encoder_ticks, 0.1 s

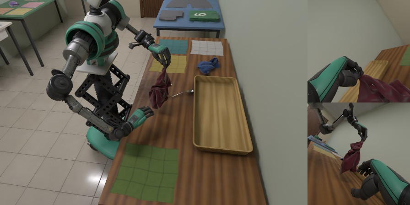R joints -26 77 -9 83 5 67 54, 361 -367 872, 34 66 -67, 42 53 74, 52, tips 15 13 124, 21 80 126, 4 81 126, -13 81 122, -27 83 109. L joints 53 8 -63 116 4 -74 46, 443 -171 1076, 43 -29 -85, -70 48 -52, 0, tips 15 -59 117, 25 -59 126, 4 -53 124, -12 -49 121, -27 -51 110. Torso joints 295. Base. Camera 566 -1150 1680, -14 74 -66, 99 16 -3
1749,2927,1945,2998,2102,2811,2659,52,15,13,124,21,80,126,4,81,126,-13,81,122,-27,83,109,2646,2141,1331,3371,2098,1209,2569,0,15,-59,117,25,-59,126,4,-53,124,-12,-49,121,-27,-51,110,295,0,0,2048

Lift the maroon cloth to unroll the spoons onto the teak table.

1715,2921,1960,3018,2144,2791,2667,53,15,14,124,21,81,126,4,81,126,-13,82,122,-27,83,109,2646,2141,1331,3371,2099,1209,2569,0,19,-74,106,19,-35,116,5,-45,120,-12,-49,121,-27,-51,110,295,0,0,2048
